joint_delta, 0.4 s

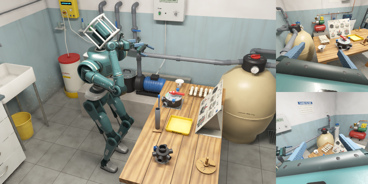R joints 79 11 -13 126 -119 93 22, 379 -27 1424, 58 81 -8, 81 -57 12, 110. L joints -45 17 84 119 117 -67 109, 213 536 1087, 97 -11 -20, -16 -94 -28, 110. Torso joints 436. Base. Camera 1118 -1441 2058, -39 74 -55, 89 45 -4

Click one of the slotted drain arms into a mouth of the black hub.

B517486588
